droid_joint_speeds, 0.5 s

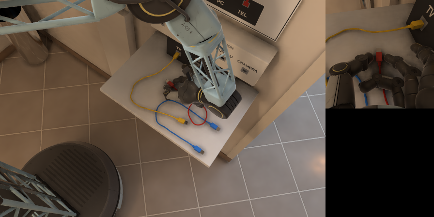R joints 36 87 -11 73 -120 -70 107, 611 -273 901, 15 77 -62, 97 -23 -4, 25, tips 0 -27 175, 30 79 178, 0 21 178, -30 -25 120. Torso joints 862. Camera 163 -539 1780, 35 24 -91, 60 -80 2

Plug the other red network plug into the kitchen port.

[0.00, 0.00, 0.00, 0.00, 0.00, 0.00, 0.00, 0.88, 0.000, 0.004, 0.002, 0.000, 0.000, 0.000, 0.000, -0.010, -0.004, 0.000, 0.000, 0.000, 0.000]
